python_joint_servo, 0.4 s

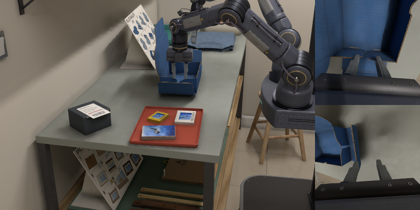R joints 11 31 -14 72 12 77 -26, 523 -336 965, 4 40 -91, 2 -92 -40, 44. L joints -8 48 20 76 -36 71 -49, 538 56 913, 0 0 -100, -100 -3 0, 40. Torso joints 465. Base. Camera 284 1783 1540, 19 -90 -40, -98 -19 -2
right.servo_j([0.189, 0.548, -0.237, 1.253, 0.203, 1.341, -0.460])
right.gripper.move(0.044)
left.servo_j([-0.146, 0.841, 0.356, 1.327, -0.621, 1.231, -0.854])
left.gripper.move(0.040)
torso.move(0.465)
base.move(0.000, 0.000, 0.000)

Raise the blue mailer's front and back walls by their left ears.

right.servo_j([0.324, 0.810, -0.176, 0.966, 0.321, 1.487, -0.521])
left.servo_j([-0.144, 0.846, 0.354, 1.335, -0.624, 1.218, -0.850])
